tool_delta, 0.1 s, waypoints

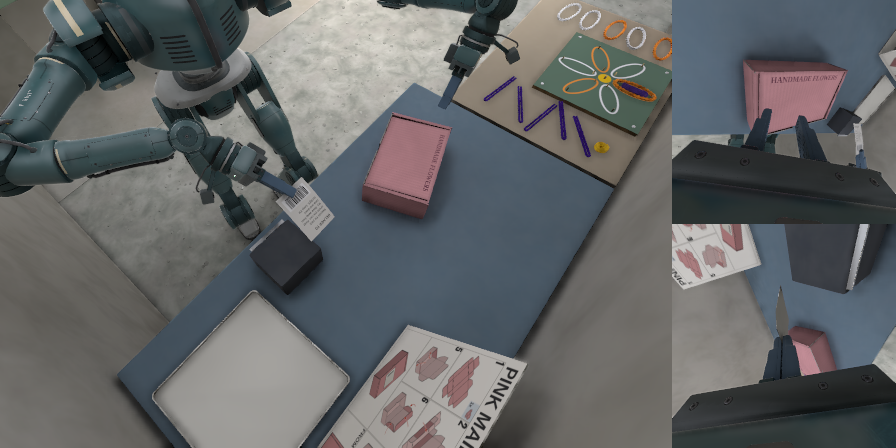R -117 598 368, 80 55 -24, -44 81 39, 0. L 237 612 618, -32 87 -39, -40 -49 -77, 35. Base. Camera 782, -3 90 44, 100 4 0

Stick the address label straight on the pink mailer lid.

R459491530499494496501 L500500504508500502500 B500500500
